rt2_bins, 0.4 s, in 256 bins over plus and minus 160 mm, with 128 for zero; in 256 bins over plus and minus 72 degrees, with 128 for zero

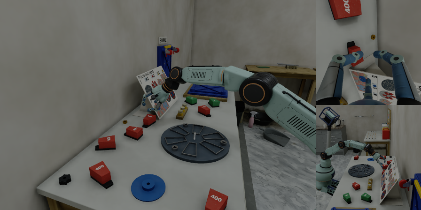R 758 -281 132, 68 -6 -73, 56 -60 57, 73, tips 0 -23 147, 20 11 147, -76 44 144. Base. Camera 396 573 499, 31 -88 -36, -94 -34 0

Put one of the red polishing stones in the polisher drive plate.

0 138 123 97 125 131 130 125 128 128 128 128 128 128 128 128 128 128 128 128
